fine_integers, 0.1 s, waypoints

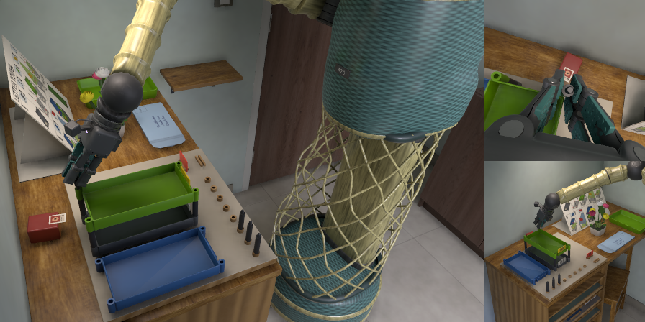R 1001 2 179, 54 -4 -84, -8 -100 0, 13. Base. Camera 1110 805 838, -46 -64 -62, -85 52 8
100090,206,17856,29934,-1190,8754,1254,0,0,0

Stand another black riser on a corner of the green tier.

100126,175,16871,29988,-1209,8542,4,-12,0,0
